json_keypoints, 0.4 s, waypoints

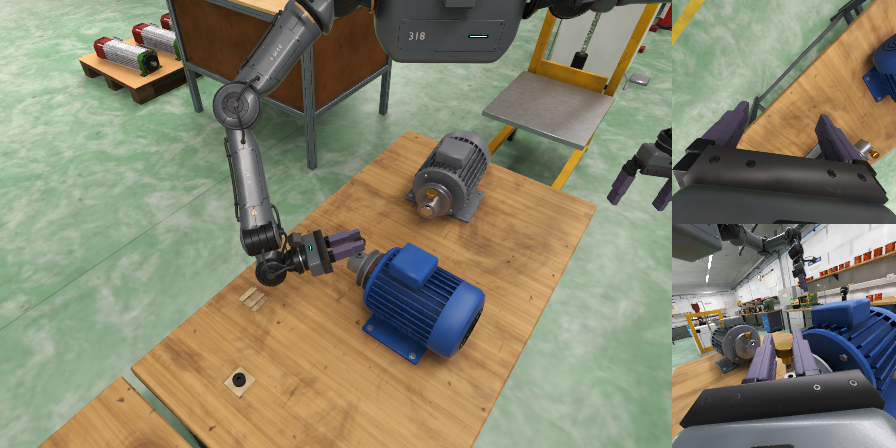R 379 -196 172, -25 95 19, 97 25 0, 26. L 351 405 284, 13 -13 -98, -3 -99 13, 94. Base. Camera 1057 -233 924, -70 -1 -72, -2 100 0
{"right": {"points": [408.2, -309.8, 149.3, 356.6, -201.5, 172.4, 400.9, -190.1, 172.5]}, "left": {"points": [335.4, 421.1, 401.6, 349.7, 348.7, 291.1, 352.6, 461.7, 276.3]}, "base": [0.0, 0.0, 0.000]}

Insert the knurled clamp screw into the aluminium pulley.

{"right": {"points": [407.9, -310.2, 143.8, 368.4, -198.7, 166.9, 388.8, -193.5, 166.9]}, "left": {"points": [335.3, 420.7, 401.2, 349.6, 348.2, 290.8, 352.6, 461.2, 275.8]}, "base": [-0.1, -0.1, 0.000]}
